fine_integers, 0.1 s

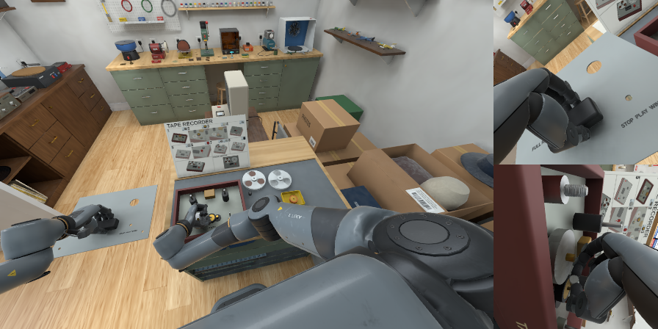R 476 26 54, 6 -78 -62, 100 8 0, 1, tips 17 32 107, 25 56 109, 6 44 70, -13 40 62. L 516 384 154, -1 0 -100, -99 14 1, 29, tips 17 -24 123, 26 -69 125, 6 -69 124, -15 -69 121. Base. Head -19 49. Camera 125 -25 752, 62 -22 -75, -33 -94 0
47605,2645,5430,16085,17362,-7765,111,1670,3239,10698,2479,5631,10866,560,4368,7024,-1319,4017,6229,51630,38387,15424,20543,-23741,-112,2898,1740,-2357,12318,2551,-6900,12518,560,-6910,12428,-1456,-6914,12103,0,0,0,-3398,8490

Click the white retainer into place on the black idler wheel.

47589,2597,7321,16087,17357,-7738,0,1790,3370,10636,2483,5404,10763,560,4367,6727,-1319,4066,5982,51606,38324,15698,20580,-23786,-59,1409,2478,-7257,9814,2249,-3726,11203,560,-5144,11665,-1658,-6329,11909,-2,0,-5,-3393,8493
